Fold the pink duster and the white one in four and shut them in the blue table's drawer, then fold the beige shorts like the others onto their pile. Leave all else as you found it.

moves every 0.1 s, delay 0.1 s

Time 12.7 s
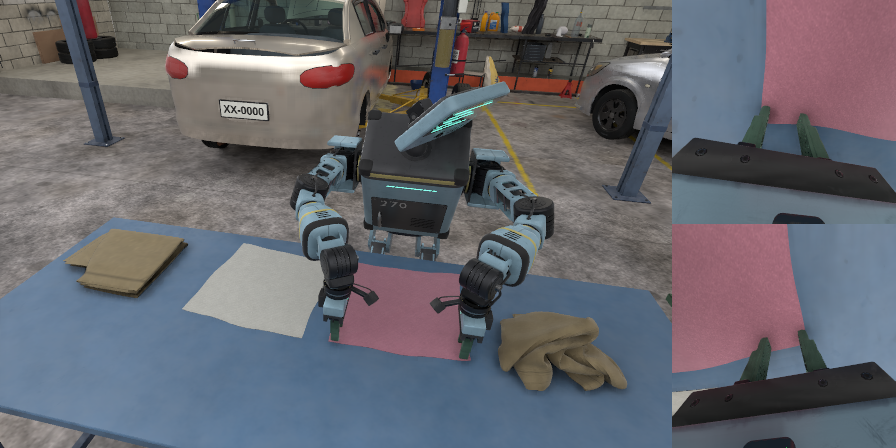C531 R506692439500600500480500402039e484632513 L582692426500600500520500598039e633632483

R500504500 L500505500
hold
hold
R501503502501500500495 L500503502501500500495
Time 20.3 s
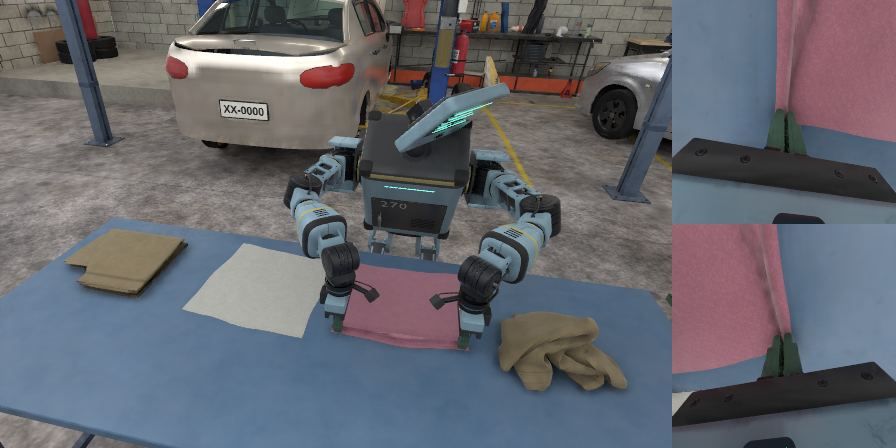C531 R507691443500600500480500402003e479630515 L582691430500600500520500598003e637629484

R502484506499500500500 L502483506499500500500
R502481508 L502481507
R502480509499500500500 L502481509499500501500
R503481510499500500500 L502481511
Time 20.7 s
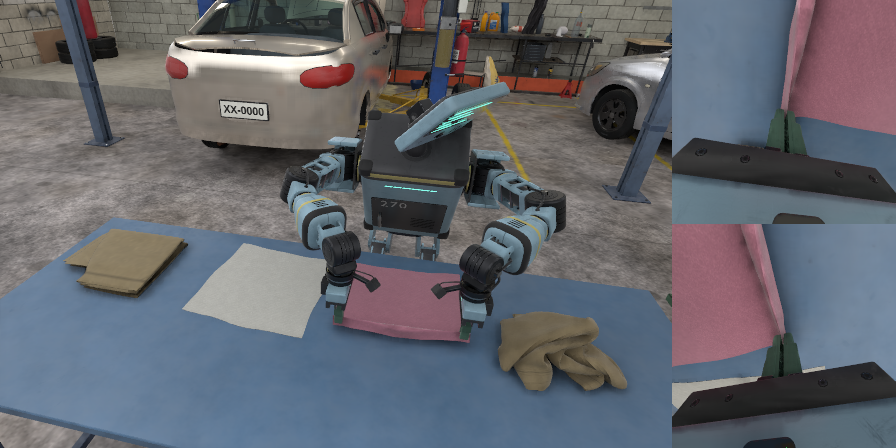C531 R507685445500600499480499402002e477627517 L583685432500600499520501598003e640626484

R504481511499500501500 L503481512499500500500
R503482513498500501500 L503481513498500500500
R503483515 L504482515498500500500e513486505
R503483516499500500500 L504483516498500501500e515486506
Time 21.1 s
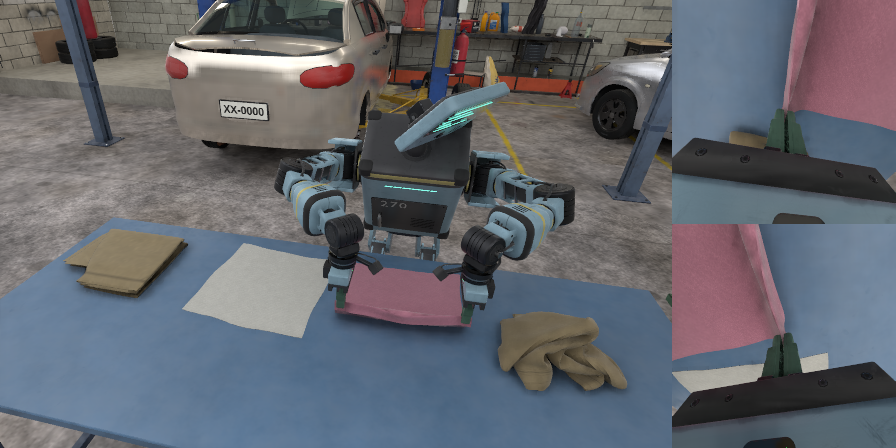C531 R508676451499600496480495402002e471620522 L584676438499600496520504598003e647620487

R504485516499500500500 L504485516e515489506
R505487516498500500500 L504487517499500500500
R505489518498500501500 L505489518498500500500
R505489519498500501500e490487513 L505490519497500501500
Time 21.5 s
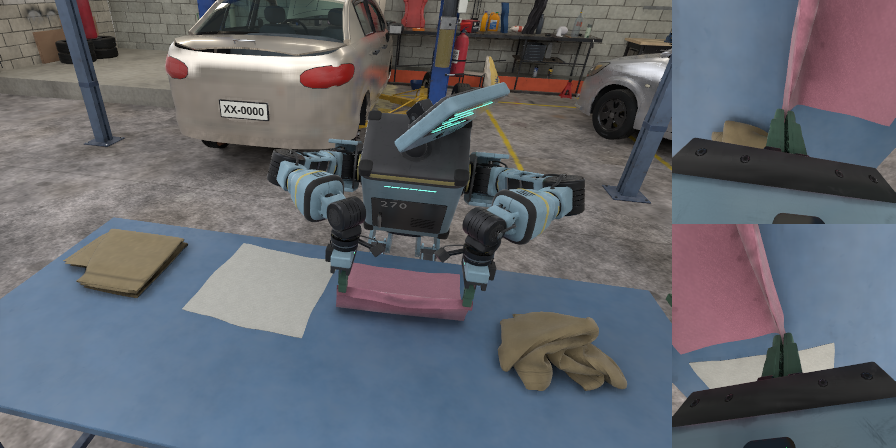C531 R510670458499600493480493402002e465616526 L585669446499600494520506598003e653615489

R505490520498500500500 L505490520
R505492520498500500500 L505491521498500500500
R505494520498500501500 L505493521498500500500
R505496521498500501500 L506496521498500501500e514493507
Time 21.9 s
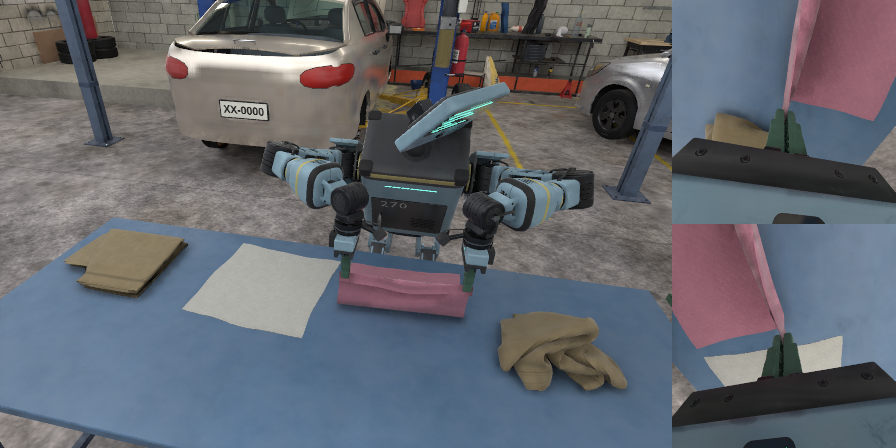C531 R511666467498599489480489403002e461611532 L587665455498599489520511597003e659613492

R506498521497500500500 L506498521498500501500
R506500521497500500500 L505500522497500501500
R505503521498500501500 L505502521
R505504522498500501500 L505505521498500500500
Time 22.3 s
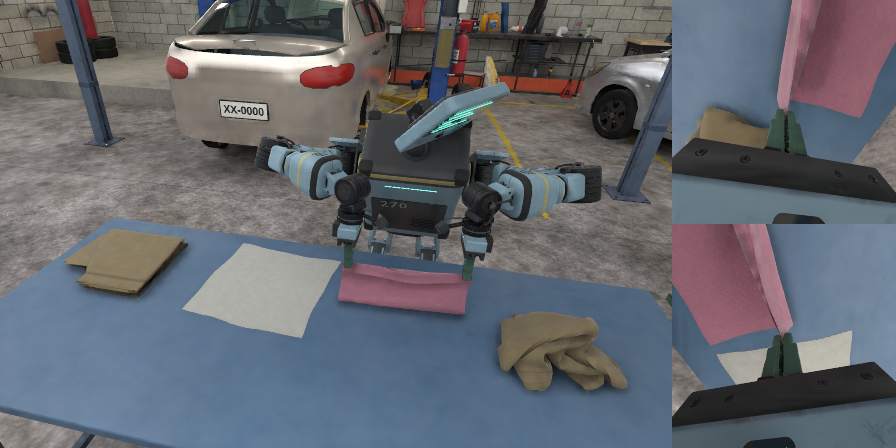C531 R513665475497599486480485403002e457610535 L589665463497599486520514597003e663611495

R505506521498500500500 L505507521498500500500
R505507521498500500500 L505507522497500501500
R505508520498500501500e495497508 L505507520e510509501
R506509519498500501500e496496507 L505509519498500500500e508510500
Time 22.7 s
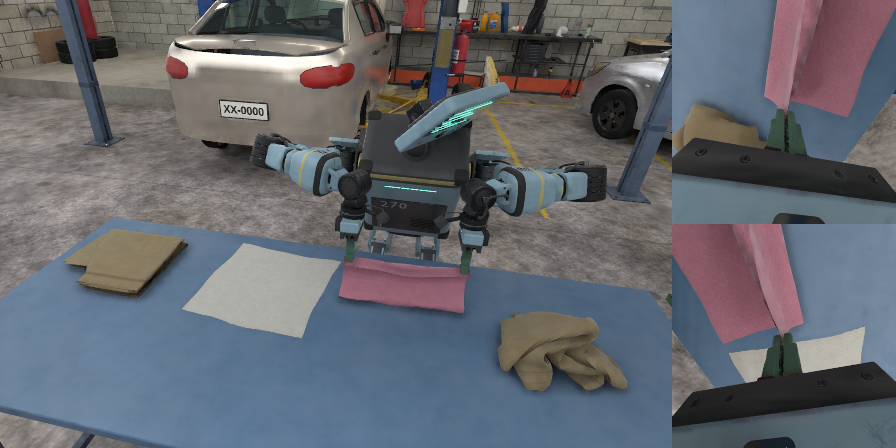C531 R515668486497598482480481404002e453610540 L590668474496598482519519596003e669613497

R505510518498500501500 L505512518498500500500
R504513518498500500500 L504513518498500501500
R504515517498500500500 L504515518498500501500
R504516516498500500500 L505516516498500500500
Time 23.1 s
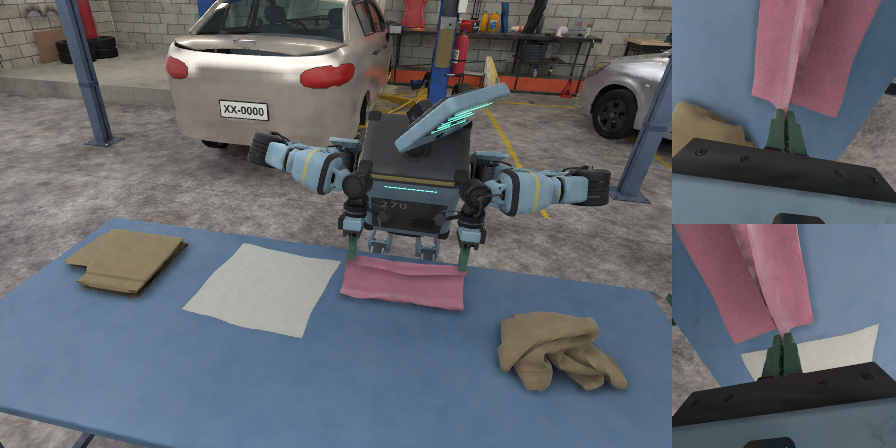C531 R516672493496598479481478404002e451610542 L592672481496598479519521596003e671615497

R504517514 L504517514498500500500
R503518512499500501500 L503518512
R502519510499500501500 L502519510499500500500
R502519508499500500500 L502519508
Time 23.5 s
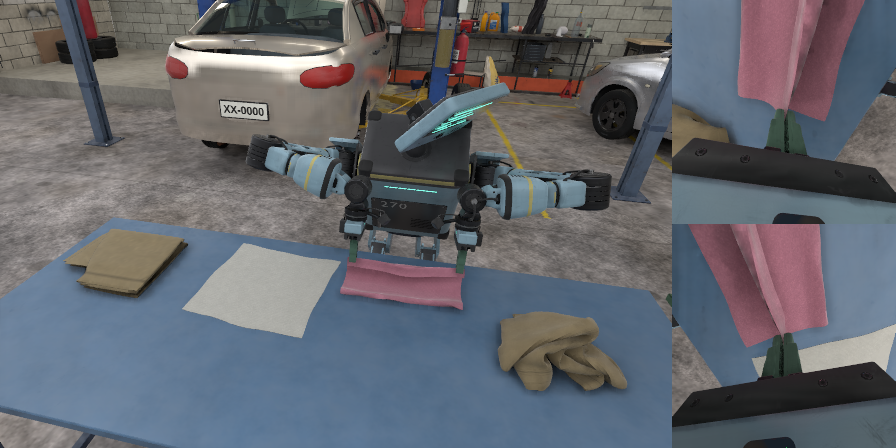C531 R517679499495597476481476405002e450612541 L593679487495597477519524595003e672618497

R501517506499500500500e500504497 L502517507499500501500e500506499
R501514505 L501515505e500503499
R501509503 L501510503e499503499
R500506502499500500500 L500506501
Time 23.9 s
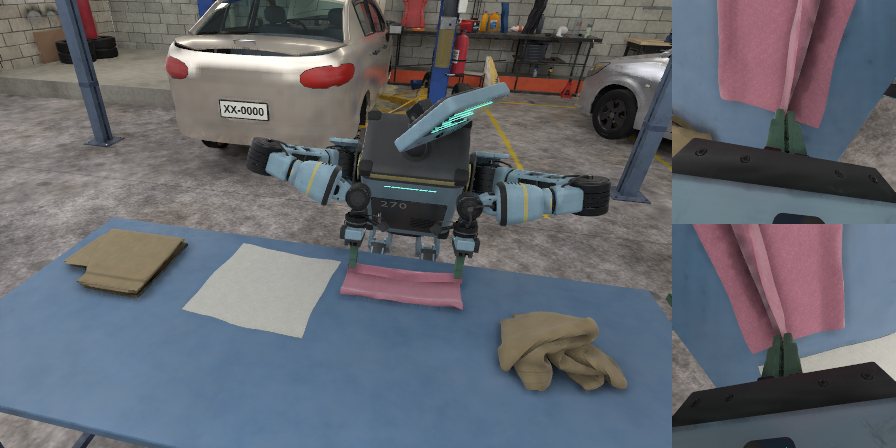C531 R518687502495597475481475405002e450615540 L594687490495597475519525595003e672621496

R500503500 L500503500
R500501500
hold
hold
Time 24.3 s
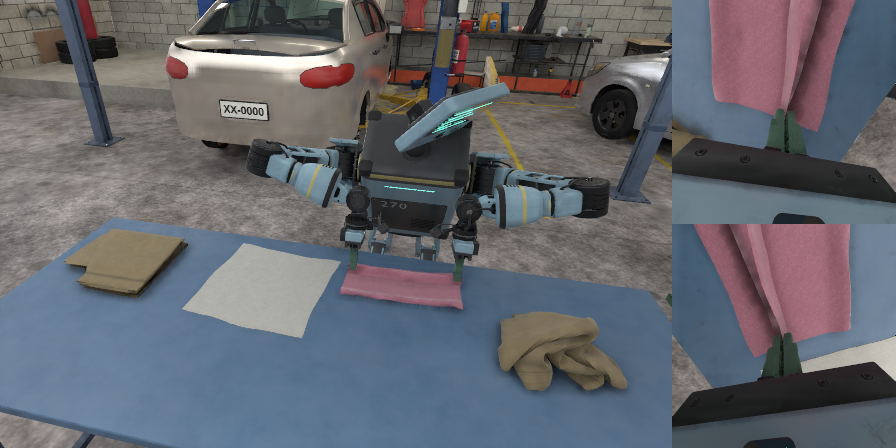C531 R518688502495597474481474405002e450616540 L594689490495597475519525595003e672621496

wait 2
R500499500500500500512 L500499501499500500512
R500499500500500500526 L500499501499500500526
R500499501 L500499501
R500499501500500500524 L500499501500500500522
R501499501
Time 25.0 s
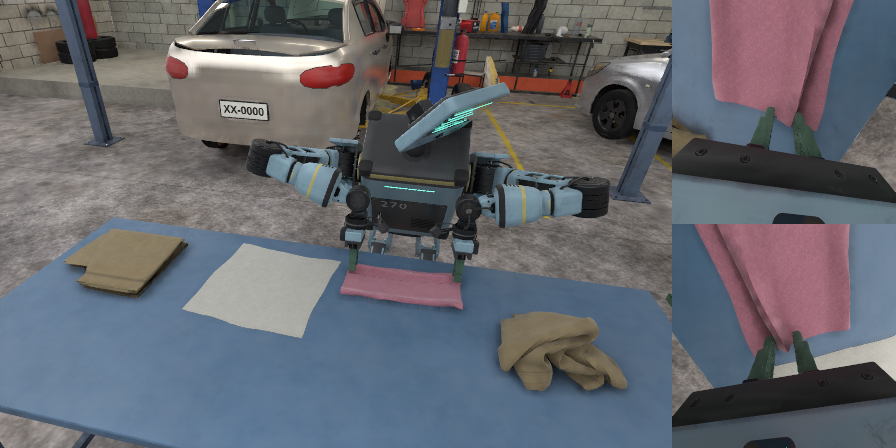C531 R518688503495597474481474405029e450615540 L594688491495597475519526595029e672621496

R501499501500500500514 L501499501500500500514
hold
R500499501500500500514 L500499501500500500515
R500499501 L500499501
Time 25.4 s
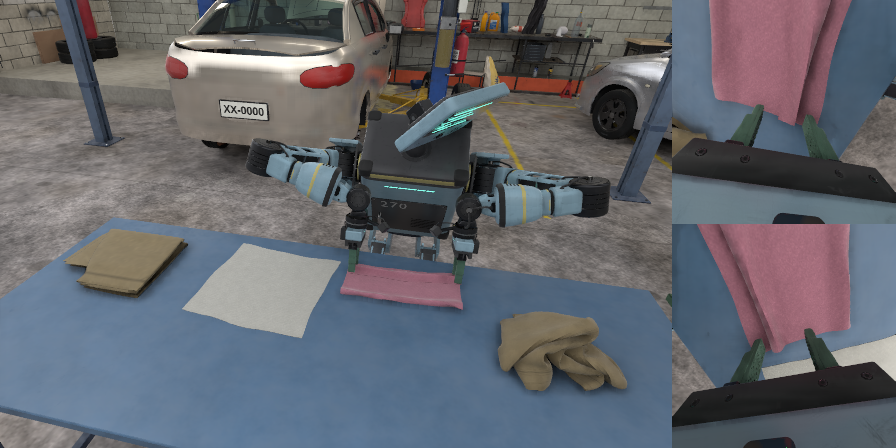C531 R518688503495597474481474405056e450615540 L594688491495597475519526595056e672621496

hold
R500500501
hold
R500500500
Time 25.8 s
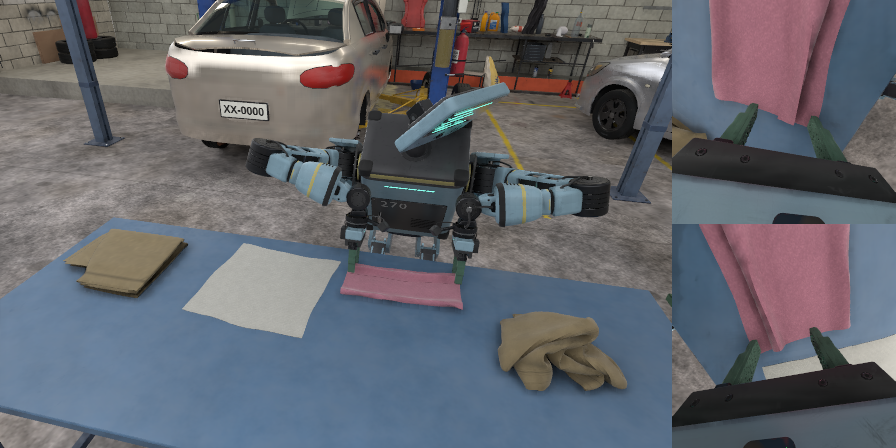C531 R518687503495597474481474405070e450615540 L594688491495597475519526595070e672621496

hold
R500500500500500500503
R501500501501500500500 L500500501501500499500
R501500502502500500503 L500500502502500499506
R502500503504500499500 L500500504504500499500
